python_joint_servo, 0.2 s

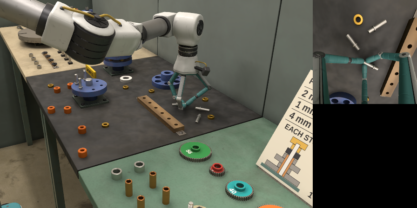R joints 61 28 -66 65 63 -87 -128, 690 -245 -14, 0 0 -100, -95 32 1, 6, tips 0 -9 165, 9 4 166, -9 4 166. Torso joints 437. Base. Camera 102 -1110 524, 44 79 -44, 88 -48 1
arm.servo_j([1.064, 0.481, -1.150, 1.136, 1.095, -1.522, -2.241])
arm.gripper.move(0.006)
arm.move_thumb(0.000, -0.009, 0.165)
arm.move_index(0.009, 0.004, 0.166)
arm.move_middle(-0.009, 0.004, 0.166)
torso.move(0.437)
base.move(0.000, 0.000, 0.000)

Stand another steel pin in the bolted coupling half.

arm.servo_j([1.034, 0.536, -1.053, 1.266, 1.139, -1.583, -1.944])
arm.gripper.move(0.000)
arm.move_thumb(0.000, -0.007, 0.164)
arm.move_index(0.003, 0.001, 0.163)
arm.move_middle(-0.003, 0.002, 0.163)
